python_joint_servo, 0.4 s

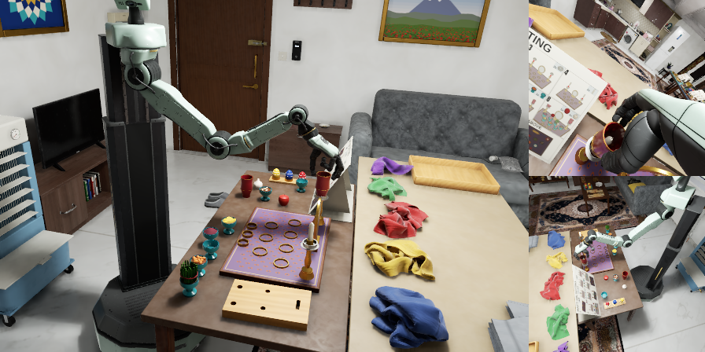R joints -50 45 78 -3 -87 4, 549 577 1023, -1 -1 -100, 71 71 -1, 63, tips 19 13 149, 31 95 150, 8 95 150, -13 51 70. Torso joints 645. Base. Camera 1737 -414 1642, -79 47 -39, 50 87 5
arm.servo_j([-0.875, 0.788, 1.362, -0.048, -1.520, 0.077])
arm.gripper.move(0.063)
arm.move_thumb(0.019, 0.013, 0.149)
arm.move_index(0.031, 0.095, 0.150)
arm.move_middle(0.008, 0.095, 0.150)
arm.move_ring(-0.013, 0.051, 0.070)
torso.move(0.645)
base.move(0.000, 0.000, 0.000)

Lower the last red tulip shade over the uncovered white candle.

arm.servo_j([-0.906, 0.767, 1.524, -0.067, -1.663, 0.094])
arm.gripper.move(0.076)
arm.move_thumb(0.019, 0.008, 0.149)
arm.move_index(0.031, 0.103, 0.150)
arm.move_middle(0.008, 0.103, 0.150)
arm.move_ring(-0.013, 0.049, 0.080)
